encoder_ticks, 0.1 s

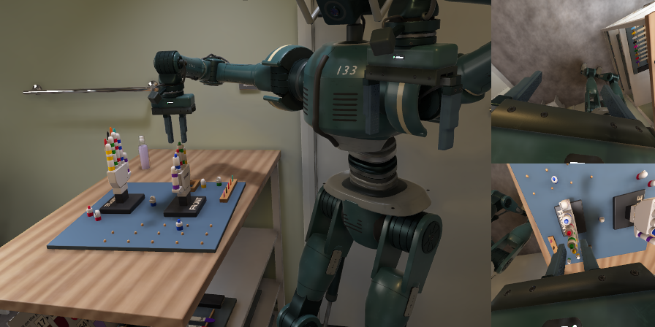R joints 91 83 -77 122 -82 102 -5, 345 -361 224, 0 -1 -100, 70 -71 0, 27. L joints -3 120 23 105 125 -99 24, 352 386 373, 0 0 -100, 0 -100 0, 110. Torso joints 437. Base. Camera 891 771 552, -53 -78 -32, -81 58 -7
3084,2988,1174,3436,1110,3211,1995,27,2013,3417,2310,3238,3465,925,2327,110,437,0,0,2048

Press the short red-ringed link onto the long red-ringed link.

3085,2905,1176,3348,1092,3251,1960,27,2012,3418,2311,3237,3465,925,2326,110,437,0,0,2048
